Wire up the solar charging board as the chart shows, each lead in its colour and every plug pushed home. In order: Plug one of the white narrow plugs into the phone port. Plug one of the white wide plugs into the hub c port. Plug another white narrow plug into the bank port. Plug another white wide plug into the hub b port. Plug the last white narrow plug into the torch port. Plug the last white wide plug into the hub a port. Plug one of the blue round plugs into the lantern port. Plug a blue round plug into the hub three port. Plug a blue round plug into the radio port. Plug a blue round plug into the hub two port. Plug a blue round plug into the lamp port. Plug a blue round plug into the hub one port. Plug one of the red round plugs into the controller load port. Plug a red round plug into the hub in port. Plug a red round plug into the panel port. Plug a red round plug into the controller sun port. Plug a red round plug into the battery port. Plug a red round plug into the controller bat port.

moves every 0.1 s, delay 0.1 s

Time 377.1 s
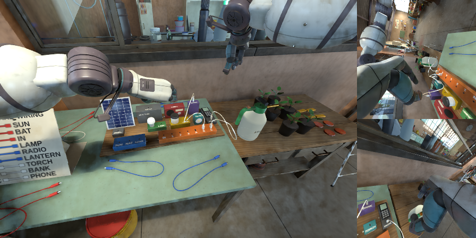C542 R558556395499600501564500576035t523520640i523596641m509554592e621507289 L486568353515569571401512510011t522464653i524419655m509446592e343532285

R492505498500490500500t501505494i501495494
R489507496500486500500t501508494i502492494
R488507496500484500500t501510496i502490497
R487509496500482500500t500509498i501490499
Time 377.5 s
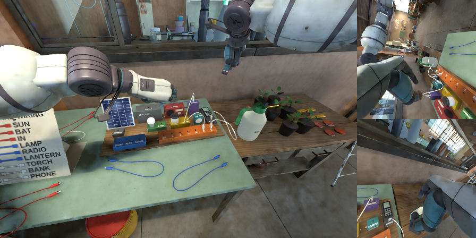C542 R556558395499600500555500583028t524525635i524591636m509554592e622509288 L486568353515569571401512510011t522464653i524419655m509446592e343532285

R487509496500482500500t500506500i500495500e508506495
R486509496500481500500t500504500i500495500e508507495
R486509496500481501500t501500500e508507495
R486510496500481501500t501500500
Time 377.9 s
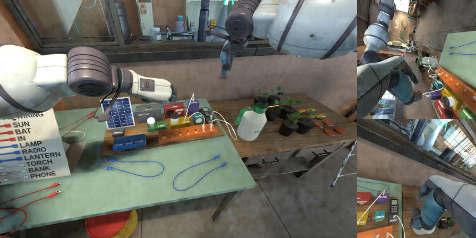C542 R550561393500600500532500595014t524534633i526582635m509554592e625511287 L486567353516569571401512510011t522464653i524419655m509446592e343532285

R486509496500482501500t500502500
R486509495500481501500t500504500i500499500
R486509496500481501500t500501499i501497499
R486509496500481501500t499500500i500499500
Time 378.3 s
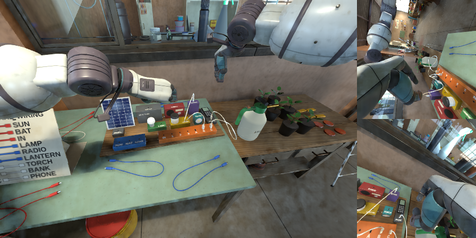C542 R544565391500600500506500600011t524535633i526580635m509554592e628515285 L486567353515569571401512510011t522464653i524419655m509446592e343532285

R486509496500482501500t500499500e503507499
R486510496500482501500t500502499i500498499m500500499
R486509496500481500500t500499500i500501500m500500501
R486509496500481500500t500501500
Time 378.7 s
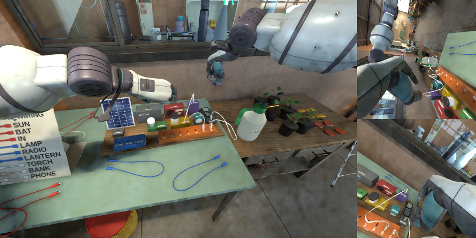C542 R538569390500600500479500598010t524536633i526578635m509554592e629519285 L486568353515569571401512510011t522464653i524419655m509446592e343532285

R486509496499481501500
R486510496499482501500
R486509496500482501500
R486510495500481500500e496508505
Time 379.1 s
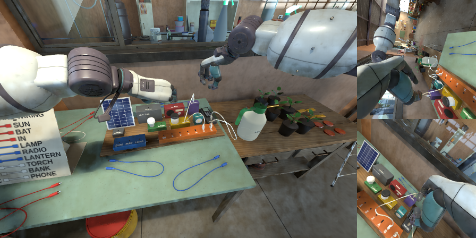C542 R532572388500600500454500589010t524537633i526579635m509554593e629524287 L486568353515569571401512510011t522464653i524419655m509446592e343532285

R486509496500481500500
R486509496500481500500
R485510496499482501500
R486509496499482501500
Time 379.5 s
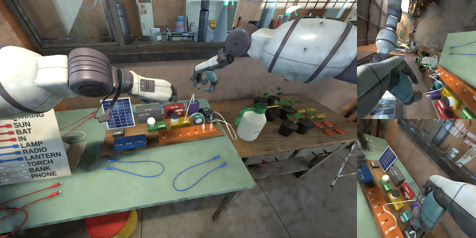C542 R527577387500600500432500573009t524537633i526579635m509554593e627528289 L486568353515569571401512510011t522464653i524419655m509446592e343533285

R486510496500481500500
R487510496500481500500
R486510496499481500500
R486510496499482500500e487511511
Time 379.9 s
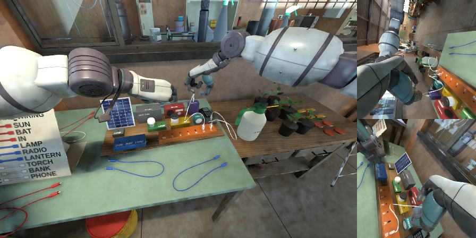C542 R521580385500600500415500553009t524537633i526579635m509554593e623535293 L486568353515569571401512510011t522464653i524419655m509446592e343533285

R487511497500482500500e486510511
R488512497500481500500e485512511
R488512497500481500500e484514511
R489515496499481500500e483514512
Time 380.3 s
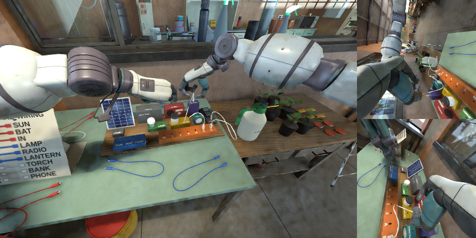C542 R515584384500600501404500528009t524537633i526579635m509554593e618539297 L486568353515569571401512510011t522464653i524419655m509446592e343532285

R490515497499482500500
R488518497500484500500
R487526496500488499500
R488538496500493499500e488518506
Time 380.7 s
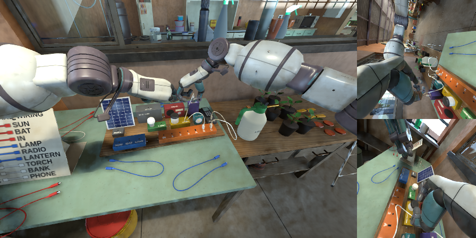C542 R511590382500600500400500503009t524537633i526579635m509554593e611545301 L486567353515569571401512510011t522464653i524419655m509446592e343532285

R490546497e493520502
R494548498e496522500
R498543499e498520499
R501536500
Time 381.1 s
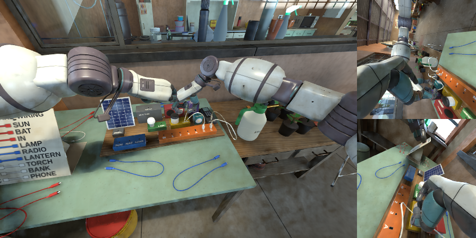C542 R506610381500600500400500497009t524537633i526579635m509554593e607555303 L486567353515569571401512510011t522464653i524419655m509446592e343532285

R501531500500500500500
R500524500
R500519500
R500510500
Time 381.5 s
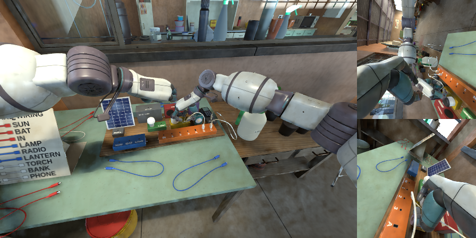C542 R507621381500600500400500497009t524537633i526579635m509554593e607560302 L486567353515569571401512510011t522464653i524419655m509446592e343532285

hold
hold
hold
hold
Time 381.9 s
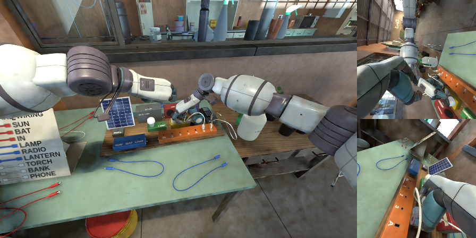C542 R507623381500600500400500497009t524537633i526579635m509554593e606561302 L486567353515569571401512510011t522464653i524419655m509446592e343532285

R500501500t500503500i500497500
Rt500505500i501495500
hold
Ri501495500
Rt500502500i500495500
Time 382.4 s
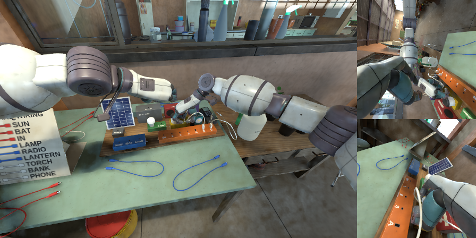C542 R507623381500600500400500497003t524541633i527575635m509554593e606561302 L486567353515569571401512510011t522464653i524419655m509446592e343532285

Rt500502500
Rt500503500i500495500
Rt500504500i501495500
Rt500504500
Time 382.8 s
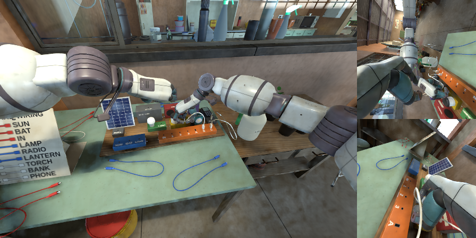C542 R507623381500600500400500497000t524543633i527570635m509554593e606561302 L486567353515569571401512510011t522464653i524419655m509446592e343532285

Rt500504500i501497500
Rt500504500i500498500
Rt500504500
Rt500499500
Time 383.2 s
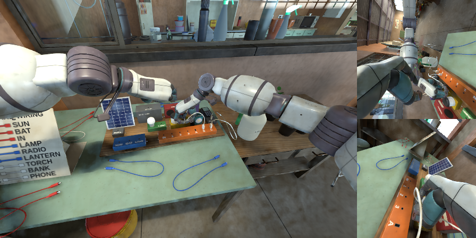C542 R507623381500600500400500497000t524548633i528566636m509554593e606561302 L486567353515569571401512510011t522464653i524419655m509446592e343532285

Rt500501499i500497499m500500498
Rt500502499m500500496
Rt500503498m500499496
Rt500502499m500500496
Rt501503499i501497499m500500497
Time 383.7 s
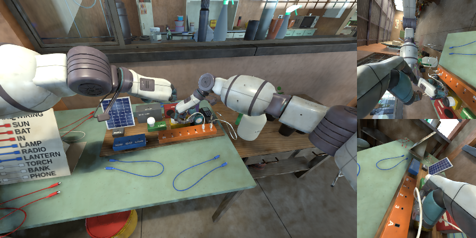C542 R507623381500600500400500497000t524548633i528565635m509554590e606561302 L486567353515569571401512510011t522464653i524419655m509446592e343532285

R502495501t501504498i501496498m500500496
R506486503500501500500m500500496
R511476506m500500496e506485499
R515469507500502500500m500500496e508480499
